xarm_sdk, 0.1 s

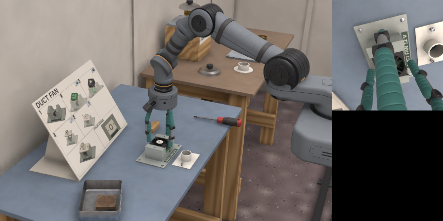R 639 -63 876, 1 0 -100, -87 -50 0, 82. Base. Camera 2 1384 1792, 35 -82 -45, -91 -40 2
arm.set_servo_cartesian([639.3, -63.2, 876.2, -179.8, -0.4, -60.1])
arm.set_gripper_position(545)
base.move(0.0, 0.0, 0.0)

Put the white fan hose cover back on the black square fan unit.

arm.set_servo_cartesian([637.6, -63.0, 900.6, -179.7, -0.5, -59.3])
